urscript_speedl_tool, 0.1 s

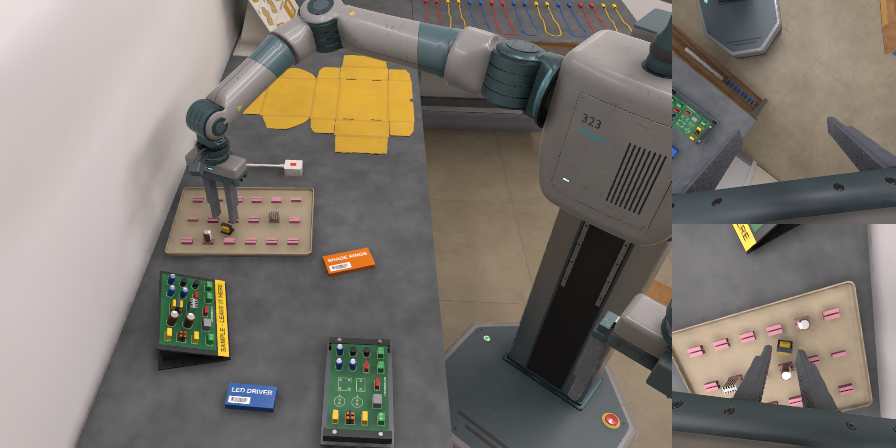R -255 928 1025, 1 100 -1, -91 1 41, 37. L 348 630 338, 0 100 0, 73 0 -69, 128. Base. Camera 992, 0 68 73, 100 -1 0

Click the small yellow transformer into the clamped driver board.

speedl(in_tool([0.000, 0.000, 0.000, 0.00, 0.00, 0.00]), a=5) # right
rq_move(182) # right
speedl(in_tool([0.000, 0.000, 0.000, 0.00, 0.00, 0.00]), a=5) # left
rq_move(0) # left
set_base([0.000, 0.000, 0.00])
